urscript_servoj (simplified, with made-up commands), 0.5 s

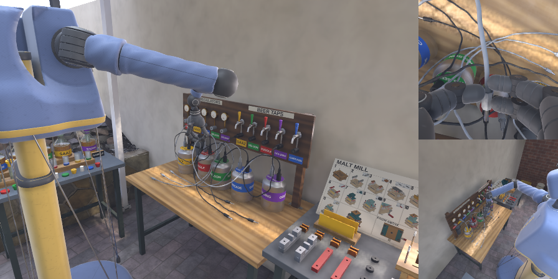R joints 75 38 -91 108 -76 -23 44, 723 -124 334, 17 7 -98, -40 92 0, 4, tips 0 -16 159, 15 8 160, -15 14 161. Torso joints 937. Base. Camera -212 -1355 845, 61 73 -31, 77 -64 2
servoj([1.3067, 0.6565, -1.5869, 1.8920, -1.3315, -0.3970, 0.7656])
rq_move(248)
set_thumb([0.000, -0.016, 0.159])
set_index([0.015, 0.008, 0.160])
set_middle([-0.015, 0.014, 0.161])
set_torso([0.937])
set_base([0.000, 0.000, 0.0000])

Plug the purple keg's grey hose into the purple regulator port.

servoj([1.4969, 0.5352, -1.7694, 1.6546, -1.2580, -0.2567, 1.0160])
rq_move(255)
set_thumb([0.000, 0.008, 0.143])
set_index([0.015, -0.011, 0.148])
set_middle([-0.015, -0.007, 0.148])
set_torso([0.935])
set_base([0.000, 0.000, 0.0002])
